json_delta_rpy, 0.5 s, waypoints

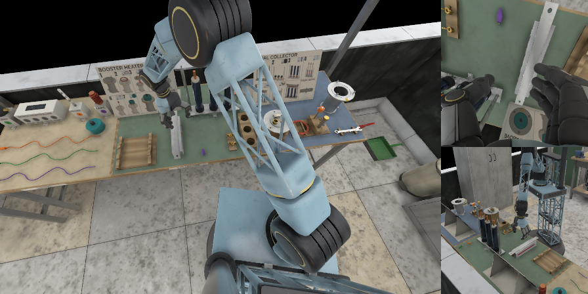R 555 506 918, 0 -15 -99, -45 88 -13, 76, tips 0 -53 176, 30 46 178, 0 46 178, -30 46 178. Camera 4 212 1687, 47 6 -88, 12 -99 0

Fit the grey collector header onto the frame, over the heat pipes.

{"arm": {"position": {"x": -25.3, "y": 30.9, "z": -58.5}, "rotation": {"roll": 6.8, "pitch": 2.7, "yaw": -10.4}, "grip": 0.47, "thumb": {"thumb_x": 0.0, "thumb_y": 5.9, "thumb_z": 0.1}, "index": {"index_x": 0.0, "index_y": -0.5, "index_z": 0.0}, "middle": {"middle_x": 0.0, "middle_y": -1.5, "middle_z": 0.1}, "ring": {"ring_x": 0.0, "ring_y": -0.5, "ring_z": 0.0}}}
